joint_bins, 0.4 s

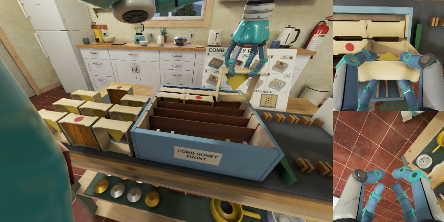R joints 53 100 -69 129 87 -68 21, 316 -424 213, 2 -2 -100, 92 38 1, 22, tips 0 -18 123, 18 0 123, 0 18 123, -18 0 123. L joints 71 35 -53 73 -112 95 36, 576 186 247, 13 1 -99, 97 -19 12, 55, tips 0 34 124, 34 0 123, 0 -34 123, -35 0 123. Torso joints 527. Base. Head 46 34. Camera 138 63 359, 58 59 -56, 72 -70 0

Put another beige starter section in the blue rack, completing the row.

128 128 128 128 128 128 128 45 128 128 128 128 128 128 128 128 128 128 128 128 126 129 127 130 128 128 128 81 128 128 128 128 128 128 128 128 128 128 128 128 128 128 128 128 128 128
